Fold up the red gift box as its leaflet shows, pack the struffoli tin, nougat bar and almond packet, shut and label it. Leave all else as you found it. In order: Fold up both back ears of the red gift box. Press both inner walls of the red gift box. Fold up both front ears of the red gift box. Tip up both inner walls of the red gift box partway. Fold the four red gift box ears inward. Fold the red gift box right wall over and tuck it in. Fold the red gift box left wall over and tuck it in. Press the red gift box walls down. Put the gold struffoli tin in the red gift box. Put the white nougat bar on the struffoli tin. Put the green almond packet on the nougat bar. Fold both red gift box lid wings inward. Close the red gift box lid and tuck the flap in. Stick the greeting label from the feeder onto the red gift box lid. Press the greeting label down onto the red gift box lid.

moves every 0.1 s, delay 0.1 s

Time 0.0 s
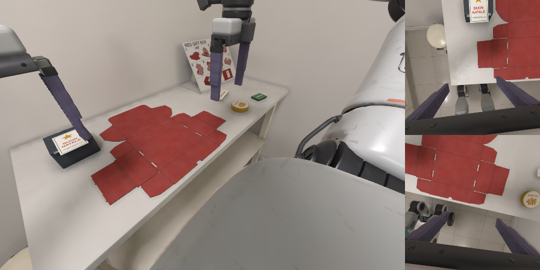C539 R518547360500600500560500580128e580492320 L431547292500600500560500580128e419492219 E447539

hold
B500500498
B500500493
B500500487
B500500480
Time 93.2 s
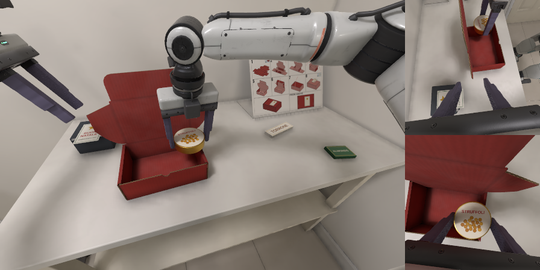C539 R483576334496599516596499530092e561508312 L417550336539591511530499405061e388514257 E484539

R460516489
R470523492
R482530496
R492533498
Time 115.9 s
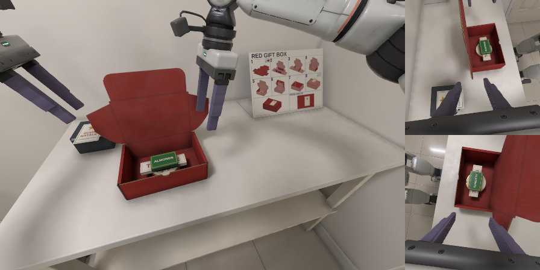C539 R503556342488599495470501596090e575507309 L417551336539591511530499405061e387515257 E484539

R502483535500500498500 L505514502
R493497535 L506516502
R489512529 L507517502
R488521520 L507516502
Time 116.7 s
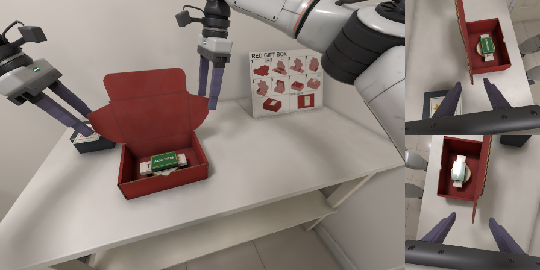C539 R502556362490599495470502596090e558509312 L422563337539591511530499405061e386520257 E484539

R499504500 L501502500
hold
hold
hold
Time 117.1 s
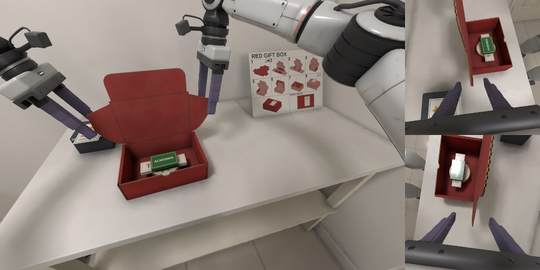C539 R501559362490599496471501596090e559510312 L423565337539591511530499405061e385520257 E484539

R500500500500500500460 L500500500500501500460
R500500500500500500460 L500500500500500500460
R500500500500500500460 L500500500500500500460
hold
L500500500500500500460
R500500500500500500460 L500500500500500500469
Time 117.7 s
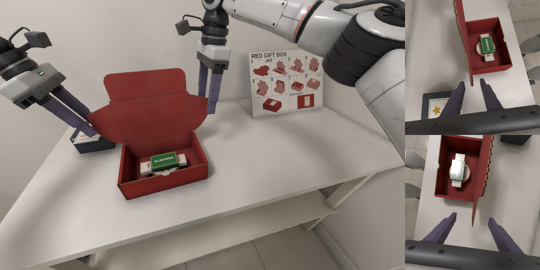C539 R501559362490599496471501596075e559510313 L423565337539591511530499404031e386520257 E484539

R500500500500500500460 L500500500
R500500500500500500460
R500500500500500500462
hold
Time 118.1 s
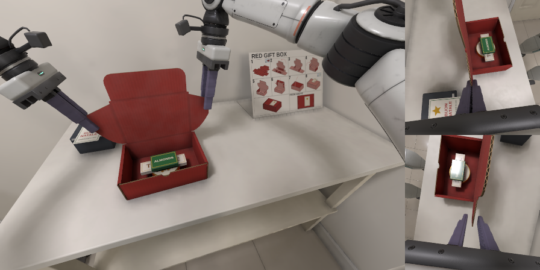C539 R501559362490599496471501596016e559510313 L423565337539591511530499404002e386521257 E484539

hold
hold
R500500498500502500500 L501500499500497500500
R501500496500507500500 L502500497500493500500
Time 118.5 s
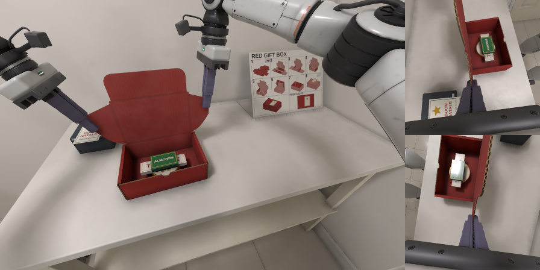C539 R501559362490599496471501596002e559510312 L423565337539591511530499405002e386521257 E484539

R501500493500514500500 L504500494500486500500
R500500490500521500500 L506500490500479500500e485493478
R499500487500527500500 L509500488500474500500
R498500485500530500500 L511500488499471500500
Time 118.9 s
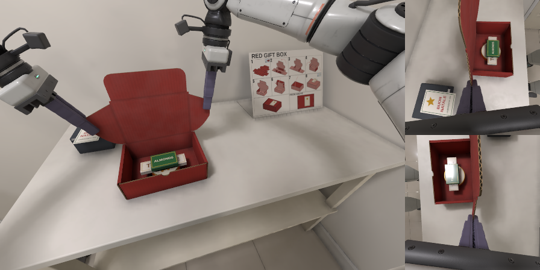C539 R502559358489599499496500600002e564509312 L424565334535591522554500416002e380519251 E484539

R497500485499531500500e509490495 L513500489499469500500
R495500486499531500500e504489495 L514500490499469500500
R493500486499531499500e501490495 L515500491499470500500
R492500487499531499500e498492496 L515500493499470500500
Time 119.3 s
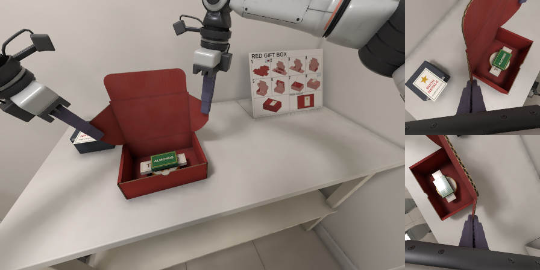C539 R501559352490599504542500591002e569505310 L429565329521591535586500450002e377515242 E484539

R491500488499531500500e495491496 L516500495499470500500
R490500489500531500500e492490496 L517500497499470500500
R489500489500530500500e491490496 L517500498500470500500
R488501490501530501500e491490496 L517501499501470500500
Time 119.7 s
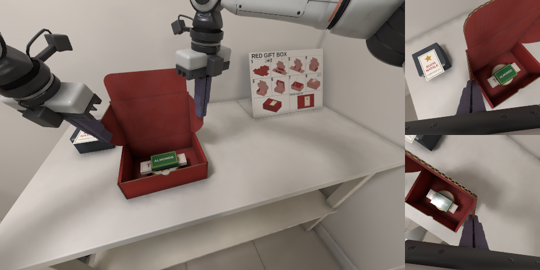C539 R497559347494599508579500561002e568501308 L436564327503591541600500494002e381508245 E484539

R489504489505528503500 L516504498505473501500
R492507487511523505500 L514508496511477502500
R497512485517516507500 L511513492517484504500
R502517483522508508500 L507517489522492506500
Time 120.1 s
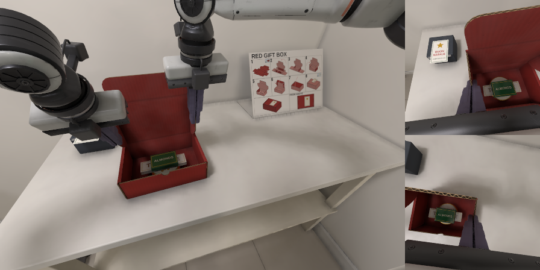C539 R493562342493597523596500527002e568496305 L443567326483584551594500533002e391500251 E484539

R506520484525502508500 L504520488524499508500e511498510
R507520486525497506500 L501520490523503510500e515504518
R507517488520495503500e504493493 L500517492518504509500e514509520
R504512493514496501500e498496497 L499511495512504506500e511509516
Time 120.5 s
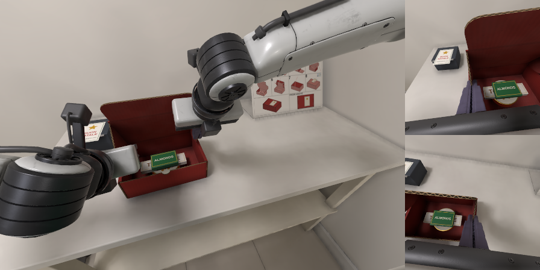C539 R495570335482580557596502527002e578492299 L444575321475557578595499532002e395499256 E484539

R502506496508497500500e498499500 L499506497506503504500
Re500500501 L500503499
hold
hold
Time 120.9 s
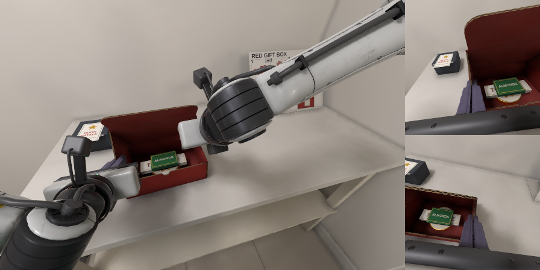C539 R496572334480574565595499531002e577491299 L444577320475549584596501528002e399502260 E484539

hold
R499500500500500500540
R499500500500500500540
R500500500500500500540
R500500500500500500540
R501500500500500500520
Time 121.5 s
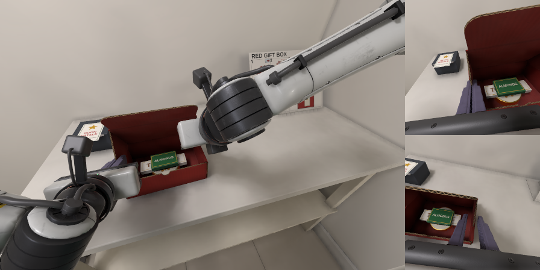C539 R496572334480574565595499531038e577491299 L444577320475549584596501528002e399502260 E484539

hold
hold
hold
R500498499
R501494495
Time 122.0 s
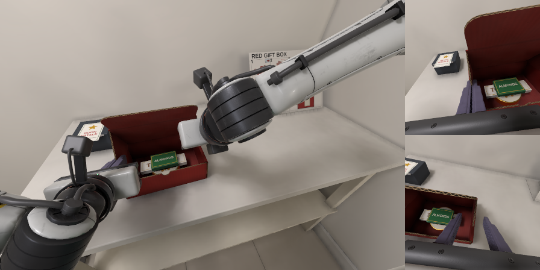C539 R496572334480574565595499531058e577491299 L444577320475549584596501528002e399502260 E484539

R506488492500498499500
R513482491499495498500
R520477497497490495500
R526475506495483491500
